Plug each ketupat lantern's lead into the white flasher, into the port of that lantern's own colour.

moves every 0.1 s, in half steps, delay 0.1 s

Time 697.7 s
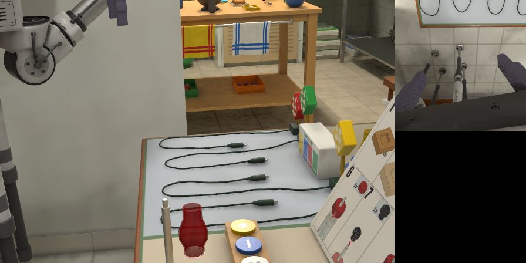C520 R456537526500600500531501405110e453515609

hold
R508508498501500498500
R521522492500502494460
R539544484501504489460
R558562479504506484460
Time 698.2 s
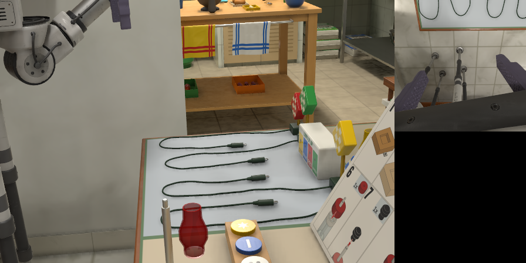C520 R460541525504600501529500404092e455516608

R569574473504508480460
R573578472504508478460
R575580472504508478468
R575580472504508480500
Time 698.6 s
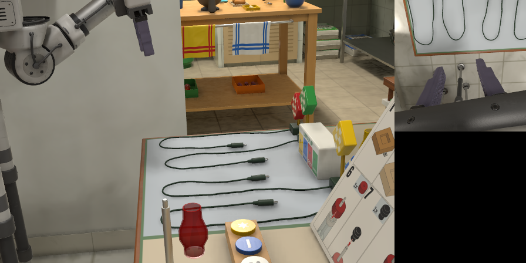C520 R475557519518598504524499403034e460521605

R574580470503508482500
R576578469503506482500
R577578471501506483500
R574578470502504485500
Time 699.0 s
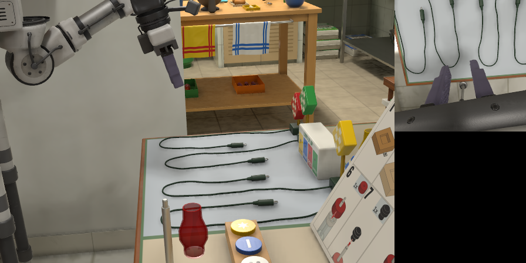C520 R490574513530595505519500402031e465527600

R574578470502504487500
R576576469503504489500
R576576469501504489500
R574576470500504492500
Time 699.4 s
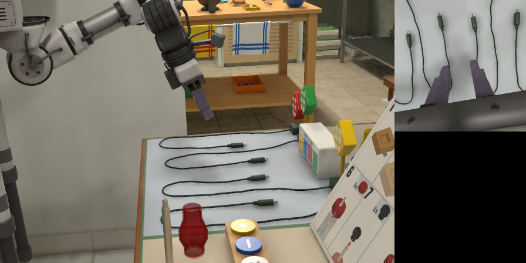C520 R507592506538592506516500401031e470534593

R573572470500502494500
R569568471500502494500
R558556477
R541540484499500496500
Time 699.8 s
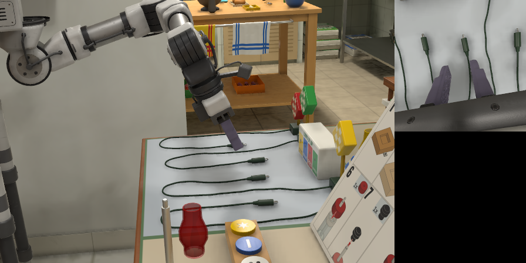C520 R519604502541591506514500401031e475542585

R524522491
R512508497499500498500
R502502499
hold
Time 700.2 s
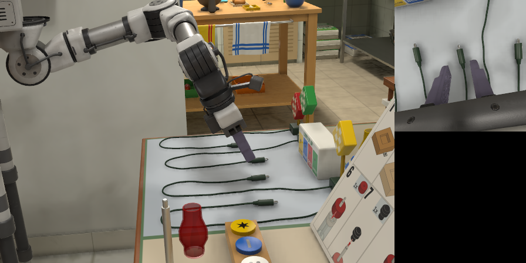C520 R522607500542591506515500401031e476544584

R500500500500500500497
R502506499501500502500
R506518500499500504500
R511532501498500509500
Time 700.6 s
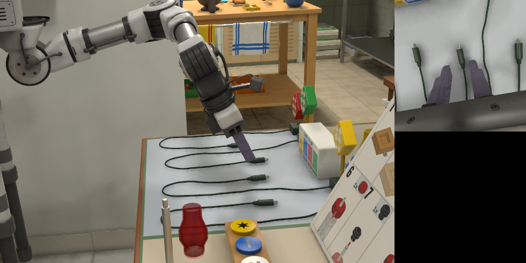C520 R523610500540591506514500401028e476545583

R515542502499500511500
R515544502499502511500
R515542502498502507500
R513534502
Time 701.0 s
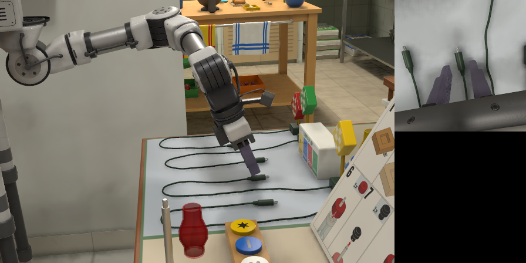C520 R526617501534594505514500401028e477550583

R509524502500500500472
R504514501
R502506499
hold
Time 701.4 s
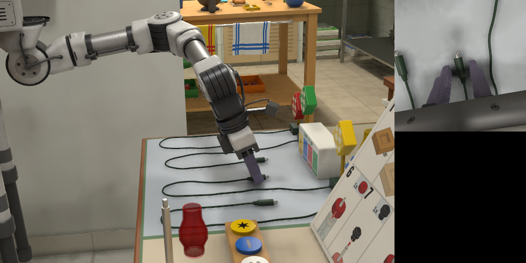C520 R527621501534594505514500401028e477552582

hold
R500500500
hold
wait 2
R508482506
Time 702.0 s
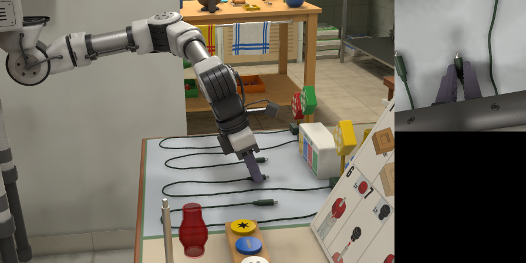C520 R527621501534594505514500401011e477552582

R518464518
R530454539
R539458561500502500500
R541474584500506500500
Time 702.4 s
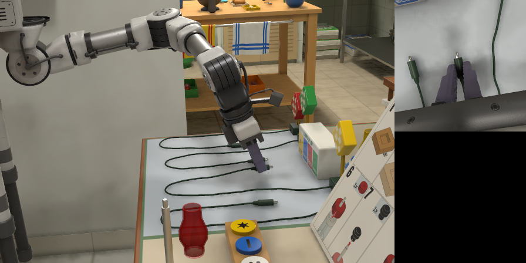C520 R533613508534594505513500401011e476549588

R544488598500506500500
R544498598500506500500
R546502584500506500500
R545504553
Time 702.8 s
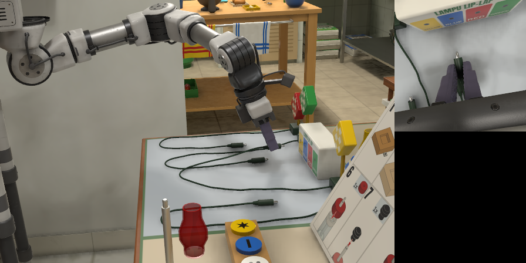C520 R541612526534594503509500400011e472549601

R539506526
R523504508
hold
hold
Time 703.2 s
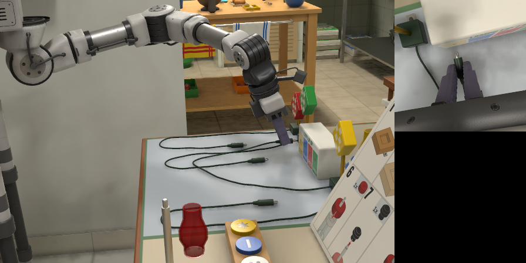C520 R547613531534594503508500400011e472550601

hold
R506500500
R511500501
R515502502
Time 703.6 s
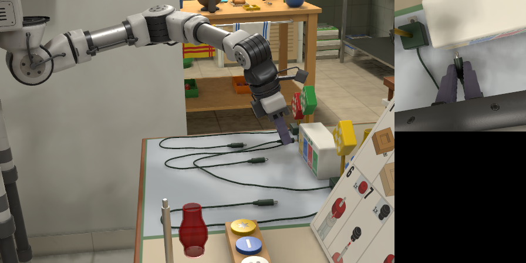C520 R548612531534594503508500400011e473550600

R517500501
R517500501
R517500501
R520498503
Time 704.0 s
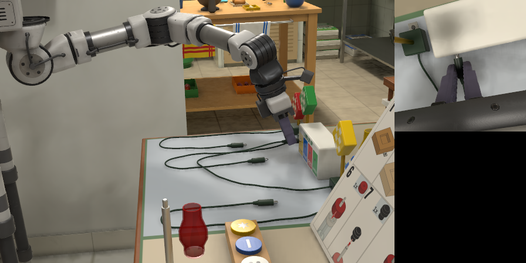C520 R551613531533594503508500400011e473551599

R521498502
R519500501
R517498501
hold
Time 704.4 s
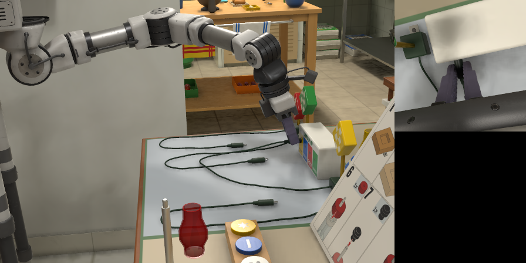C520 R552613531532595503508500400011e474551597

hold
R511500501
R504500501
R500498500
hold
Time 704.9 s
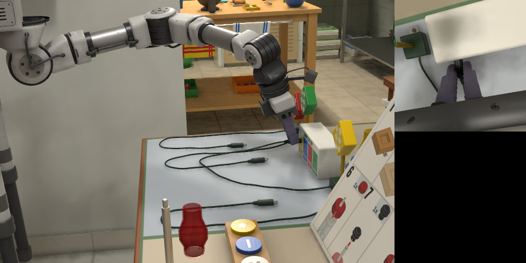C520 R552613531534594503508500400011e474551598

R500498500
hold
hold
R500498500500500500517
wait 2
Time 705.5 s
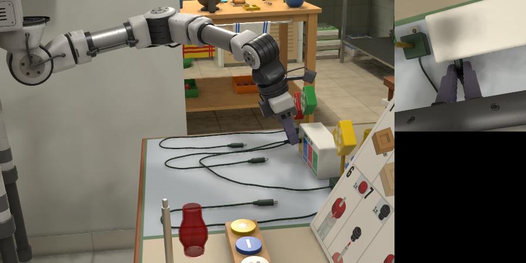C520 R552613531534594503508500400014e474551598

hold
hold
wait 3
R491484498
R476468497e493488512
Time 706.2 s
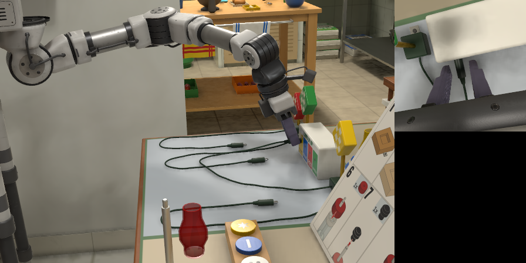C520 R551612531534594503508500400028e473550598

R448468486500498500500
R422486475500496500500
R407500469500494500500
R410508470500492500500
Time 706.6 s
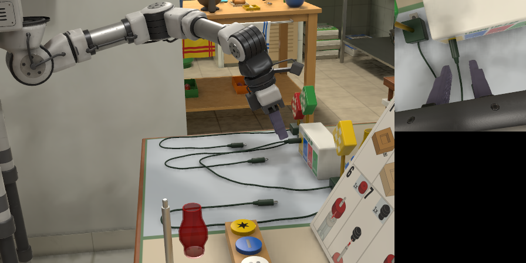C520 R540607528534594503510500401028e471546602

R429512477
R451510483501496502500
R477504492
hold
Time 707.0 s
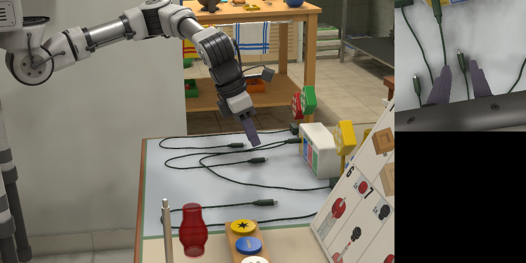C520 R526609523534594505514500401028e471545603

hold
hold
R502516499
R506532500
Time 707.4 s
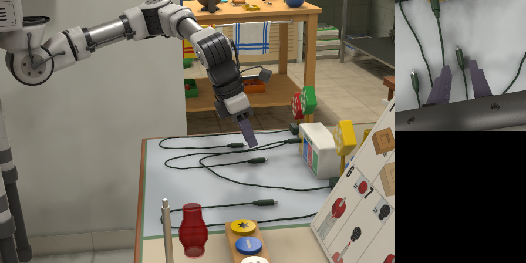C520 R526610523534594505514500401028e471545603

R511544503
R513546502
R511540503
R509528502499500498472
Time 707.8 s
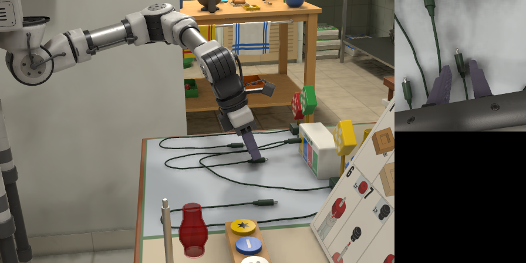C520 R529619524534594505514500401028e472550602

R504516501
R502506501500500500500
R502502499
hold
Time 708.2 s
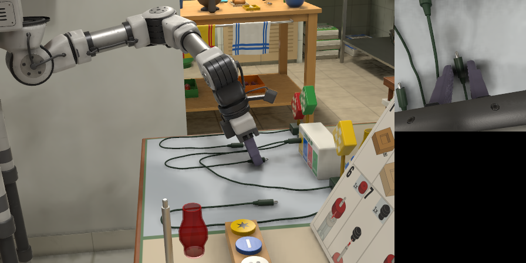C520 R529621524534594505514500401012e472551602

hold
R500500500
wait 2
R506480498
R511458495
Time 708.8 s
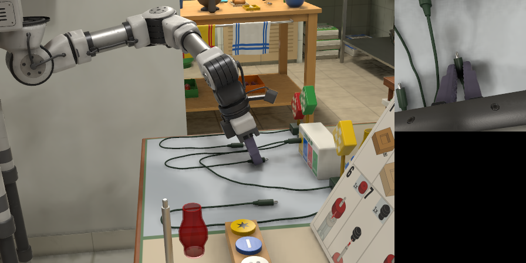C520 R530619524534594505514500401011e472550602

R522440481
R532436466500502500500
R544452439500506500500
R552478422500508500500
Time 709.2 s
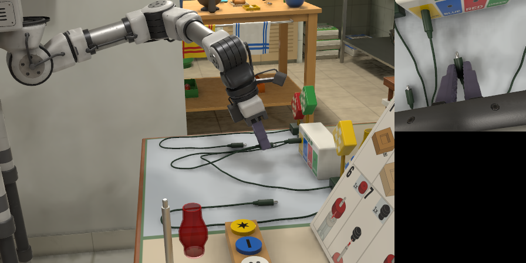C520 R536608517534594504512500401011e474546594

R557502416500508500500
R556516429499506498500
R548526457
R535530483
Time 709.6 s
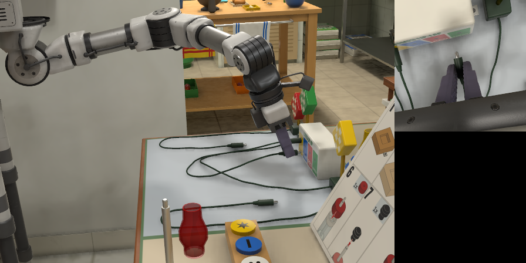C520 R548611502534594503508500400011e478550576

R518520499
hold
hold
hold
R506500500
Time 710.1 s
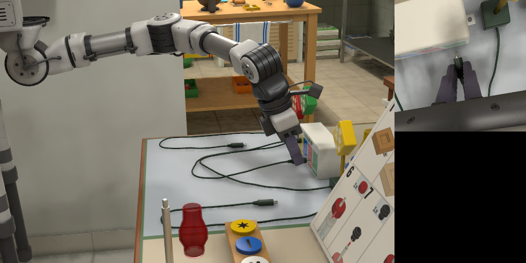C520 R549613502534594503508500400011e478552575

R513500500
R515500502
R515500502
R517500501
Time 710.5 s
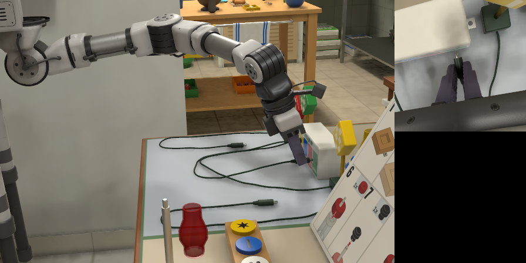C520 R552613503534594503508500400011e478553574

R519500501
R521500502
R521500502
R521500500
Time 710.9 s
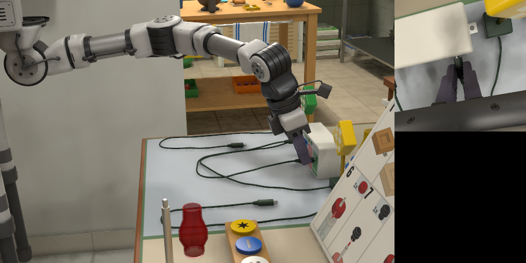C520 R554613503533594503508500400011e478553571

hold
R517500501
R515500500
R510500499
R504500499
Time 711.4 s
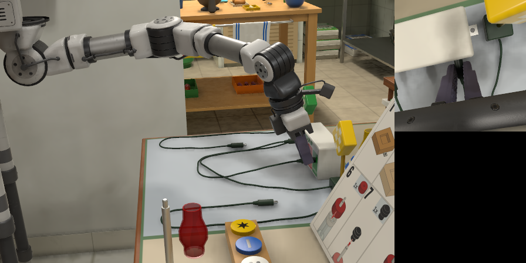C520 R554613503533595503508501400011e478554571

R500500500
R498500499
hold
hold
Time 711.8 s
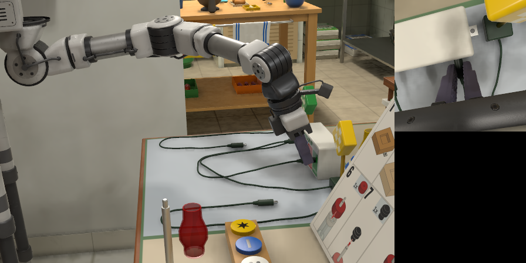C520 R554613503534594503508500400011e478553572

R500500500500500500517
hold
hold
hold
hold
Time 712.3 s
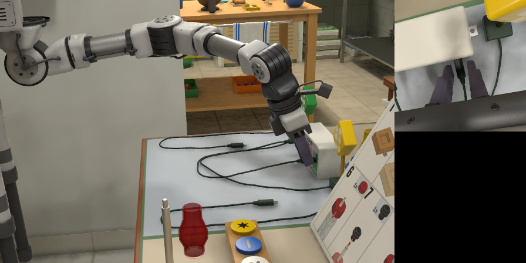C520 R554613503535594503508500400028e478553572

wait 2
R493484498
R483470492
R466466477500502500500
R450476457500504500500
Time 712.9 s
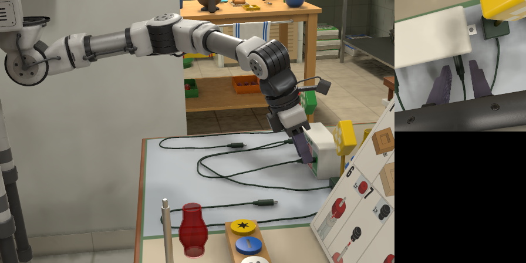C520 R552609502535594503508500400028e478550573

R438490439501506502500
R434502432501506502500
R433508428500506500500
R433508428500506500500e500506465
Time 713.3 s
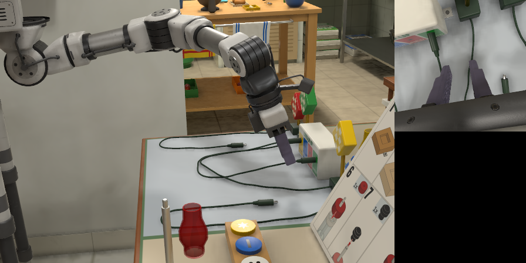C520 R539607489534594502504500400028e478548568

R436508433500506500500
R443508442500506500500
R458506456
R473504471
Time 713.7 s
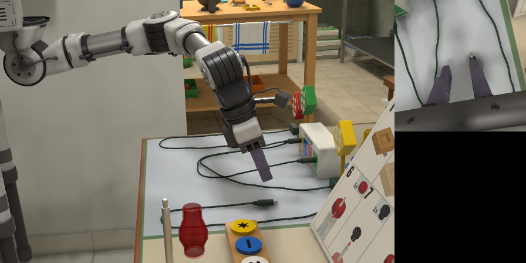C520 R526609475535594500500500400028e477549561

R487502485498502501500
R494502495
hold
hold
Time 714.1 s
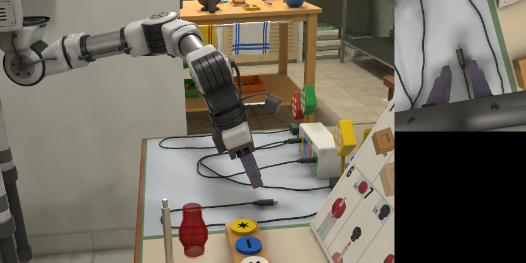C520 R524609473535594499499500400028e477549560

R504514499
R508530500
R512544499
R514548498500498500500
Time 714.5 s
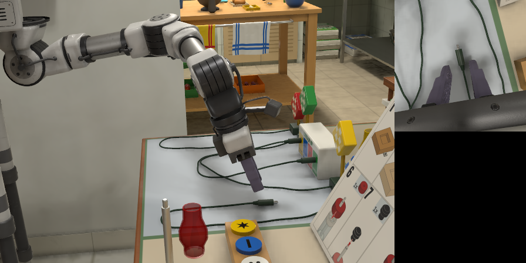C520 R525613473534594499499500400028e478552559

R514540498
R510528499500500500472
R506514500
R502508501
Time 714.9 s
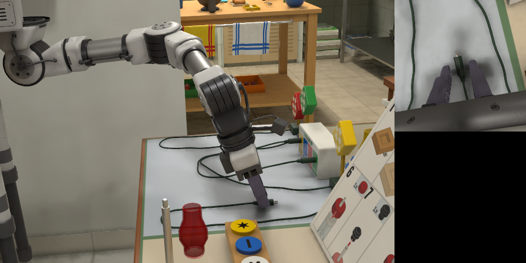C520 R528621473534594500499500400028e478556558

hold
hold
hold
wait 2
R506482505
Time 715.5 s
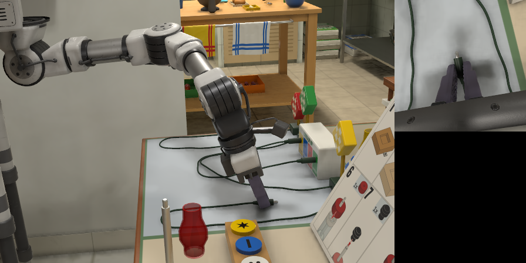C520 R528621473534594500499500400011e478556558

R512460511
R521440527
R523436543500498500500
R529452569500496500500
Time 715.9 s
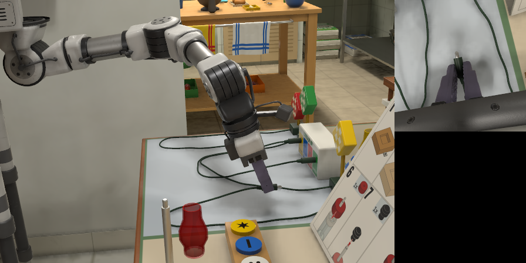C520 R532609480535594500500499400011e478551562

R529472590500496500500
R529490604502494499500
R528496609502494499500
R528500609501494502500
